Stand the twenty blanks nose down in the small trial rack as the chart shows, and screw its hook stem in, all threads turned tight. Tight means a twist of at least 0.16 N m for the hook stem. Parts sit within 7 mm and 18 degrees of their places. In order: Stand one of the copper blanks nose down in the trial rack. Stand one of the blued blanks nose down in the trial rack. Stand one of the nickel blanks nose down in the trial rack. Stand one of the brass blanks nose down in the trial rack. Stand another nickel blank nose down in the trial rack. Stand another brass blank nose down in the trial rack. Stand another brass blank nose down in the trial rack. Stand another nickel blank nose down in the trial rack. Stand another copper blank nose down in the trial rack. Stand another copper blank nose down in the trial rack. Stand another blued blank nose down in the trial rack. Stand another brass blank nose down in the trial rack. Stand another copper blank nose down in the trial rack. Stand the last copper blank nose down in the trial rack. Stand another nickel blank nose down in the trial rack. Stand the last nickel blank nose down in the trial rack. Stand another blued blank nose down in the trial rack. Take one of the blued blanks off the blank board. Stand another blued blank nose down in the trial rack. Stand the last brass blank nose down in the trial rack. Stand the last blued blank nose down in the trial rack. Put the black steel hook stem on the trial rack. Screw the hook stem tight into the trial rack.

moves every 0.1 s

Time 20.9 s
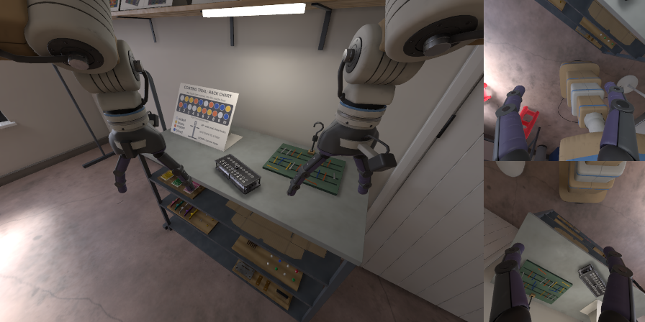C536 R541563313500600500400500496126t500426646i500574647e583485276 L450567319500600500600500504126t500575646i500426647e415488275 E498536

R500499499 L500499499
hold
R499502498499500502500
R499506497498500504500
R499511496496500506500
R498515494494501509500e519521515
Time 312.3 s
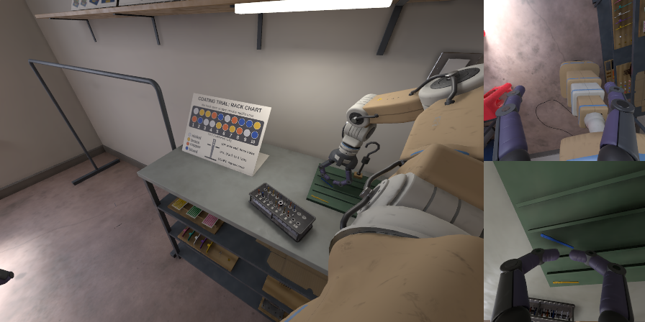C536 R585618379491600501564507424013t500485630i500515631e595522328 L400567261500600499570500571126t500575646i500426647e403489205 E455536

R500497500495555498500
R500497499495556498500
R500497499496556498500
R501496499497555498500
R501496499497556498500
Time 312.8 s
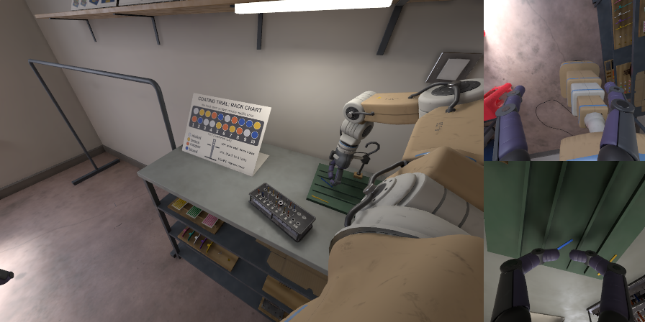C536 R586617380495600501468499405013t500485630i500515631e596527329 L400567261500600499570500571126t500575646i500426647e403489205 E455536

R500496500497556498500e497506504
R500497500498556498500e495501505
R500497499498555498500e494498505
R500498499499550499500e495498504
R501500499499544499500
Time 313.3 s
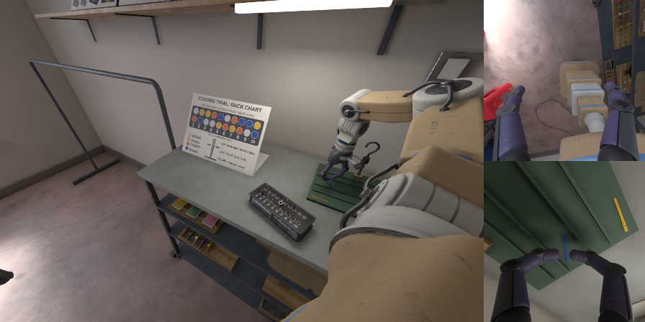C536 R586617381499600500403499474013t500485630i500515631e594526331 L400566261500600499570500571126t500575646i500426647e403489205 E455536

R501501499500529499500e497502503
R500502498500516499500
R500500497500507500500
R500499497500502500500e498500502
Re498497501
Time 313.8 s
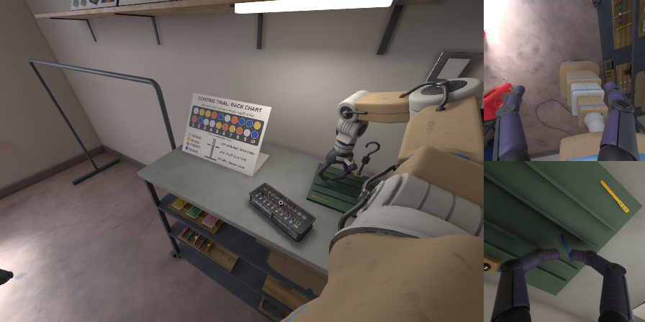C536 R586618381500600499400500496013t500485630i500515631e593527331 L400566261500600499570500571126t500575646i500426647e403489205 E455536

hold
hold
hold
R499501498501501500500
R498505498
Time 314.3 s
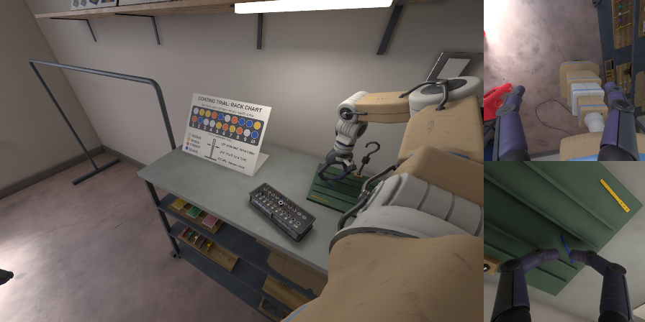C536 R586619381500600500400500497013t500485630i500515631e593526331 L400566261500600499570500571126t500575646i500426647e403489205 E455536

R498509498
R498510499
R499508498
R500505498
R500502498
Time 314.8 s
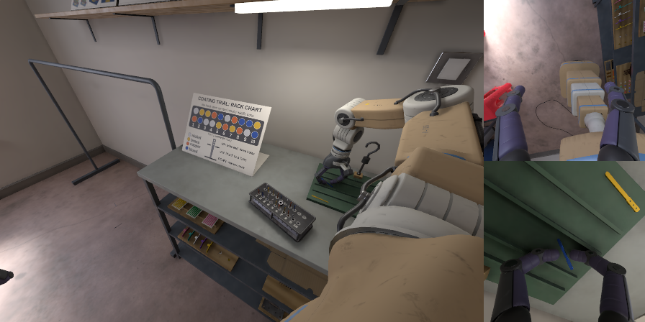C536 R585623381500600500400500497013t500485630i500515630e593530332 L400566261500600499570500571126t500575646i500426647e403489205 E455536

hold
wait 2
Rt500504500i500495500
hold
Rt500504500
Rt500503500i500495500
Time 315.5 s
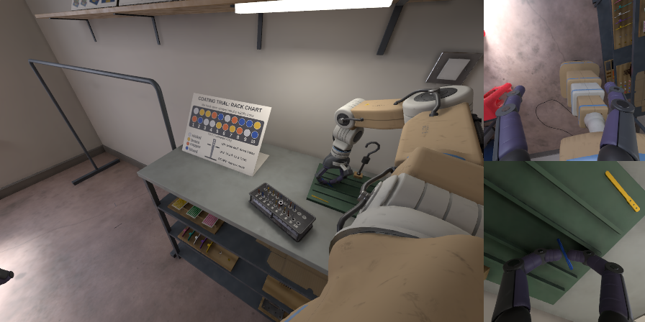C536 R585623382500600500400500497006t500488630i500511630e593530332 L400566261500600499570500571126t500575646i500426647e404489205 E455536

Rt500503500
Rt500503500i500496500
Rt500503500i500496500
Rt500499500i500499500
Rt500501499i500496498
Rt500503497i500493496
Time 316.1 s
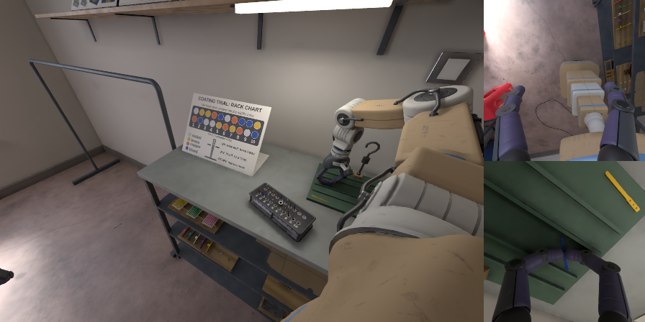C536 R585623382500600500400500497001t500490630i500508630e593530332 L400566261500600499570500571126t500575646i500426647e404489205 E455536

Rt500504497i500493496
R501497497i500492496
R501496497
R501494498500498500500t500504498
R501494498500495500500
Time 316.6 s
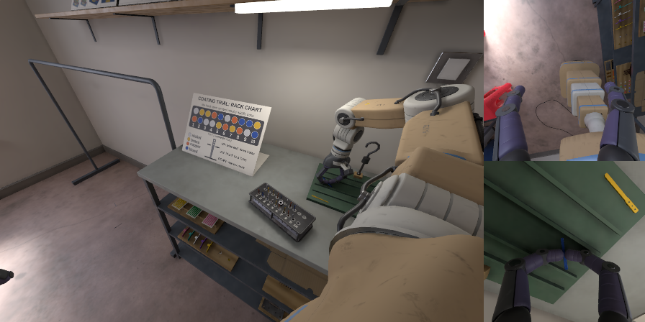C536 R585623381500600500400500496001t500491629i500508631e593530332 L400566261500600499570500571126t500575646i500426647e404489205 E455536

R500495498500493500500
R500496498500492500500t500504498
R500496498500492500500
R500495497501493500500
R500493497501494500500i500492495
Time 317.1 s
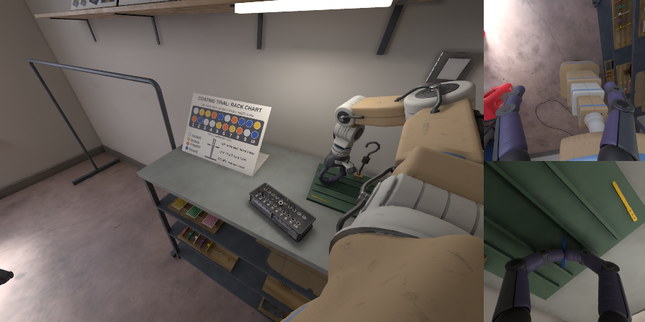C536 R585621382500600500402500482000t500491629i500507630e593528332 L400566261500600499570500571126t500575646i500426647e403489205 E455536

R500491496
R500490496500501500500
R499489493500510500500
R496490486500522500500
R493493479500534501500
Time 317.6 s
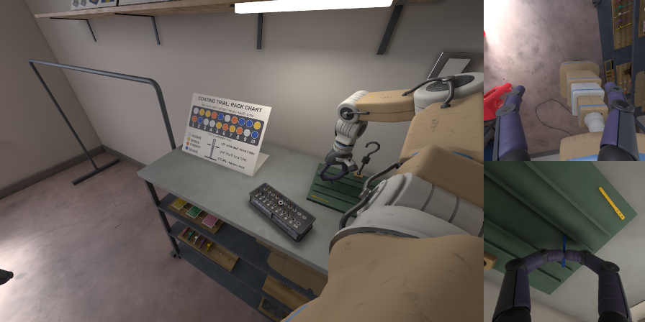C536 R584617379500600501400500496000t500491629i500507630e595524329 L400566261500600499570500571126t500575646i500426647e403489205 E455536

R490496473500540501500
R490500473499537501500
R492504479499528501500
R496508488499516500500
R498509494
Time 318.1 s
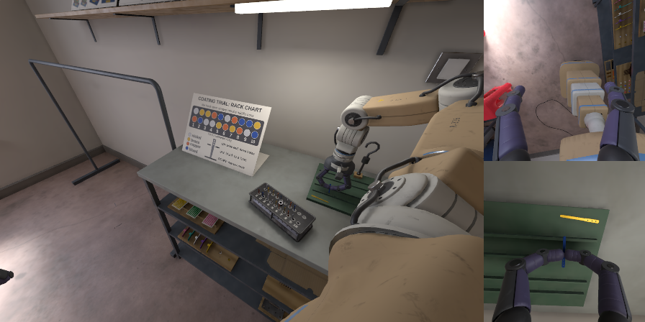C536 R580619369500600500413500549000t500491629i500507630e599522325 L400566261500600499570500571126t500575646i500426647e404489206 E455536

R500507497
R500504498
hold
R500500499
R500499499
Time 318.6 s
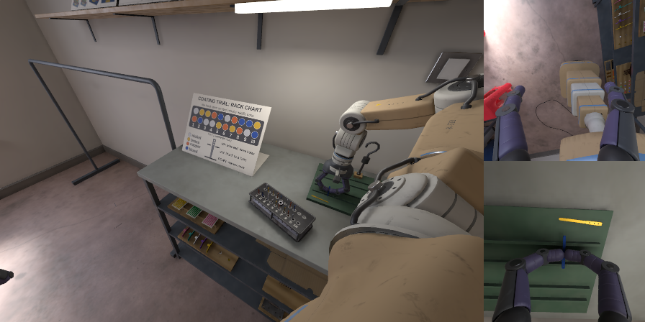C536 R580621368500600500413500549000t500491629i500507630e599523325 L400566261500600499570500571126t500575646i500426647e403489205 E455536

hold
hold
hold
hold
R500498499
hold
